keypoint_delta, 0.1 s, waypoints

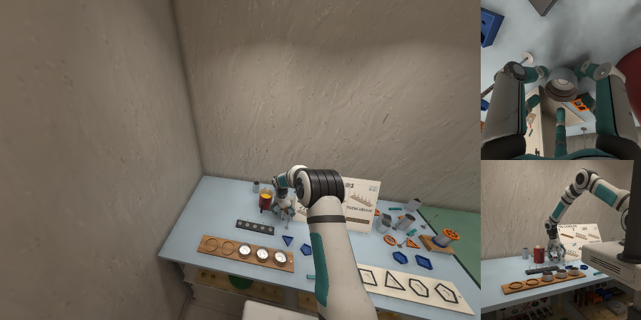R 263 826 595, 22 97 -2, 29 -4 95, 78, tips 0 -47 147, 45 -14 146, 27 38 147, -28 38 146, -45 -14 146. Base. Camera 1709, 0 59 81, 100 0 0

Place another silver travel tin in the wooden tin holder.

R500512499500500497501499507t500500500i500500500m500500500r500500500l500500500 B500500500
